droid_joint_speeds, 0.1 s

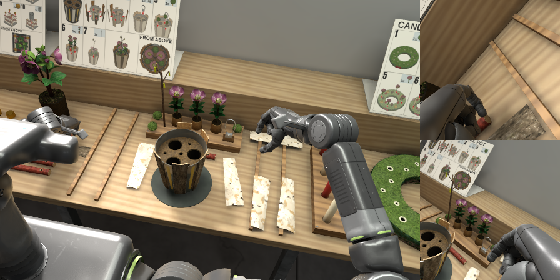R joints 132 84 -110 105 114 -60 10, 437 -340 1177, 5 39 -92, 95 28 16, 26, tips 15 18 124, 15 76 125, 6 43 74, -10 40 66, -21 39 60. L joints 53 47 -57 99 33 -76 42, 545 277 900, 0 18 -98, -100 0 0, 32, tips 15 -15 108, 16 -79 108, 6 -44 74, -10 -40 66, -21 -40 59. Torso joints 326. Base. Camera -176 -280 1796, 68 8 -73, 17 -98 6

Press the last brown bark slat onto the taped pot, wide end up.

[0.00, 0.00, 0.00, 0.00, 0.00, 0.00, 0.00, 0.73, 0.000, 0.000, 0.000, 0.000, 0.000, 0.000, 0.000, 0.000, 0.000, 0.000, 0.000, 0.000, 0.000, 0.000, 0.000, 0.00, 0.00, 0.00, 0.00, 0.00, 0.00, 0.00, 0.67, 0.000, 0.000, 0.000, 0.000, 0.000, 0.000, 0.000, 0.000, 0.000, 0.000, 0.000, 0.000, 0.000, 0.000, 0.000, 0.000, 0.000, 0.000, 0.00]
